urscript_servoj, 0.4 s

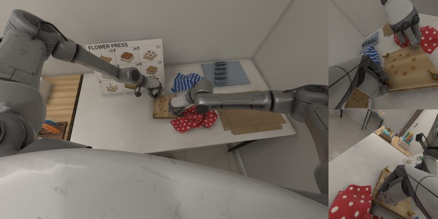R joints 57 37 -92 109 65 -35 -13, 467 14 53, 0 -1 -100, -13 99 -1, 0, tips 18 45 134, 25 53 134, 10 57 136, -11 47 60. L joints 71 52 -119 89 -47 -1 130, 564 157 51, 0 0 -100, -55 84 0, 6, tips 17 -38 134, 26 -60 136, 7 -60 135, -10 -43 71. Torso joints 856. Base. Camera 120 13 736, 46 9 -88, 19 -98 0
servoj([1.0033, 0.6513, -1.6009, 1.8996, 1.1270, -0.6032, -0.2195]) # right
rq_move(255) # right
set_thumb([0.018, 0.045, 0.134]) # right
set_index([0.025, 0.053, 0.134]) # right
set_middle([0.010, 0.057, 0.136]) # right
set_ring([-0.011, 0.047, 0.060]) # right
servoj([1.2338, 0.9012, -2.0761, 1.5608, -0.8255, -0.0214, 2.2609]) # left
rq_move(241) # left
set_thumb([0.017, -0.038, 0.134]) # left
set_index([0.026, -0.060, 0.136]) # left
set_middle([0.007, -0.060, 0.135]) # left
set_ring([-0.010, -0.043, 0.071]) # left
set_torso([0.856])
set_base([0.000, 0.000, 0.0000])

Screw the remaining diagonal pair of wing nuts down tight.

servoj([0.8518, 0.6627, -1.4964, 1.9425, 0.8276, -0.6855, 0.0964]) # right
set_thumb([0.021, 0.073, 0.119]) # right
set_index([0.022, 0.042, 0.129]) # right
set_middle([0.005, 0.042, 0.127]) # right
servoj([1.0190, 0.8332, -1.6417, 1.2588, -0.8273, 0.7460, 1.4786]) # left
rq_move(255) # left
set_thumb([0.017, -0.047, 0.132]) # left
set_index([0.025, -0.054, 0.134]) # left
set_middle([0.006, -0.056, 0.134]) # left
set_ring([-0.010, -0.043, 0.069]) # left
